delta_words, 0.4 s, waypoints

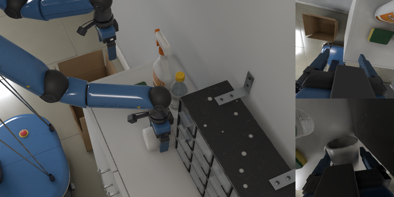R 24 1203 712, 1 100 -1, 31 -1 -95, 94. L -164 1092 1031, 0 100 0, 40 0 -92, 94. Camera 1239, -1 81 59, 100 1 0

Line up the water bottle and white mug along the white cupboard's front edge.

R right 0 tipaway 0 close 40 L right 0
